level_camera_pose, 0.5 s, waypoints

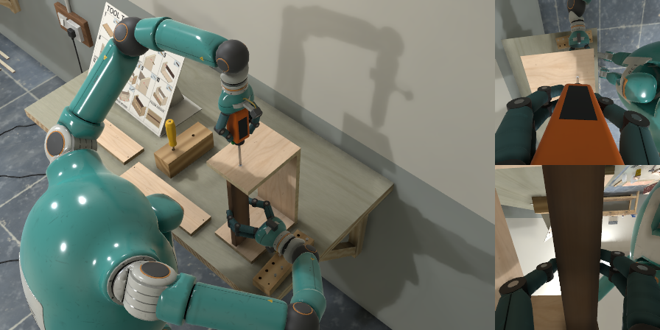R -61 1440 1090, -71 -1 70, -70 1 -71, 53, tips 0 -34 145, 12 36 146, -12 36 146. L -55 1145 1100, 2 100 1, -79 2 -61, 35, tips 0 26 145, 12 -26 145, -12 -26 145. Base. Camera 1605, -2 76 65, 100 3 0
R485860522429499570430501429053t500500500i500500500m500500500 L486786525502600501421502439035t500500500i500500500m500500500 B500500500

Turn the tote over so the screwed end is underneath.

R485860522428499570430501428039t500538485i500468491m500468490 L487791525501600502420501441020t500463482i500528490m500529490
